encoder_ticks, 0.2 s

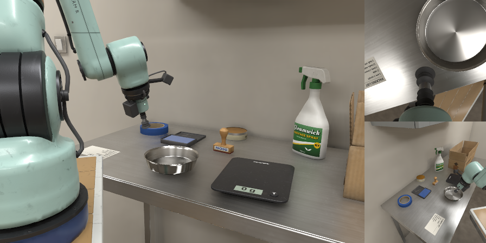R joints -94 23 -29 147 -29 -8 -113, 482 286 120, 23 29 -93, 54 -83 -12, 40. Camera 381 -487 321, 24 94 -24, 97 -25 0
974,2305,1722,3716,1722,1953,763,40

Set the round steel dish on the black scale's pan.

1079,2328,1777,3718,1874,1903,596,40
